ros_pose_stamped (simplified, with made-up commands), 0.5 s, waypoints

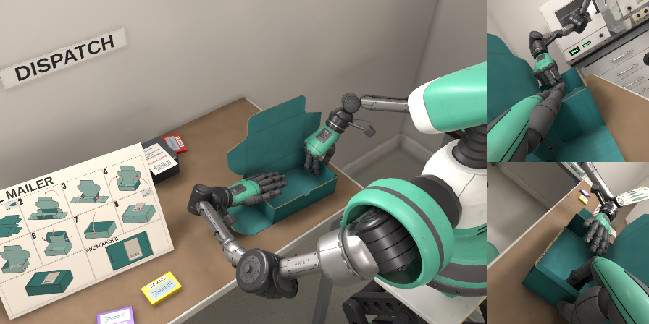R 447 -108 39, 1 0 -100, 9 100 0, 3, tips 16 35 123, 24 54 126, 6 53 124, -10 44 55, -22 42 51. L 462 97 4, -19 -46 -87, 3 88 -47, 27, tips 51 -106 73, 26 -142 100, 4 -154 102, -18 -145 97, -41 -123 85. Base. Camera -246 799 1137, 54 -48 -69, -65 -76 1
right_pose: {position: {x: 0.4469, y: -0.1082, z: 0.0394}, orientation: {x: 0.046, y: 0.999, z: -0.001, w: 0.004}}
right_gripper: {position: 0.0034}
right_thumb: {thumb_x: 0.0162, thumb_y: 0.0353, thumb_z: 0.1227}
right_index: {index_x: 0.0235, index_y: 0.0538, index_z: 0.1256}
right_middle: {middle_x: 0.0056, middle_y: 0.0535, middle_z: 0.1241}
right_ring: {ring_x: -0.0098, ring_y: 0.0439, ring_z: 0.0550}
right_little: {little_x: -0.0220, little_y: 0.0415, little_z: 0.0510}
left_pose: {position: {x: 0.4620, y: 0.0975, z: 0.0041}, orientation: {x: -0.039, y: -0.966, z: 0.239, w: 0.089}}
left_gripper: {position: 0.0268}
left_thumb: {thumb_x: 0.0505, thumb_y: -0.1058, thumb_z: 0.0735}
left_index: {index_x: 0.0265, index_y: -0.1416, index_z: 0.0995}
left_middle: {middle_x: 0.0038, middle_y: -0.1537, middle_z: 0.1020}
left_ring: {ring_x: -0.0180, ring_y: -0.1448, ring_z: 0.0971}
left_little: {little_x: -0.0406, little_y: -0.1231, little_z: 0.0849}
base: {forward: 0.0000, left: 0.0000, turn_left: 0.000}

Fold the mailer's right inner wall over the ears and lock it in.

right_pose: {position: {x: 0.4475, y: -0.1084, z: 0.0227}, orientation: {x: 0.048, y: 0.999, z: 0.000, w: -0.003}}
right_gripper: {position: 0.0005}
right_thumb: {thumb_x: 0.0172, thumb_y: 0.0479, thumb_z: 0.1190}
right_index: {index_x: 0.0214, index_y: 0.0440, index_z: 0.1226}
right_middle: {middle_x: 0.0053, middle_y: 0.0488, middle_z: 0.1217}
right_ring: {ring_x: -0.0099, ring_y: 0.0436, ring_z: 0.0564}
right_little: {little_x: -0.0215, little_y: 0.0416, little_z: 0.0510}
left_pose: {position: {x: 0.4628, y: 0.0989, z: -0.0010}, orientation: {x: -0.038, y: -0.966, z: 0.240, w: 0.088}}
left_gripper: {position: 0.0277}
left_thumb: {thumb_x: 0.0519, thumb_y: -0.1051, thumb_z: 0.0740}
left_index: {index_x: 0.0272, index_y: -0.1441, index_z: 0.0960}
left_middle: {middle_x: 0.0039, middle_y: -0.1538, middle_z: 0.1019}
left_ring: {ring_x: -0.0181, ring_y: -0.1448, ring_z: 0.0970}
left_little: {little_x: -0.0397, little_y: -0.1231, little_z: 0.0849}
base: {forward: 0.0001, left: 0.0001, turn_left: 0.000}
